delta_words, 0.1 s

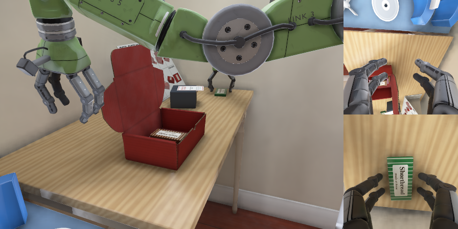R 242 332 1248, 0 100 0, -97 0 25, 76, tips 19 -46 146, 18 46 146, -18 45 146, -18 -45 146. L -209 163 495, -8 97 24, -92 -16 35, 60, tips 18 38 147, 18 -38 147, -18 -38 147, -18 38 147. Base. Camera 357, -1 35 94, 100 3 0

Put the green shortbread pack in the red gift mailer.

R down 10 tipaway 0 open 1t500500500i500500500m500500500r500500500 L right 0 tipaway 0 open 1t500500500i500500500m500500500r500500500 B500500500
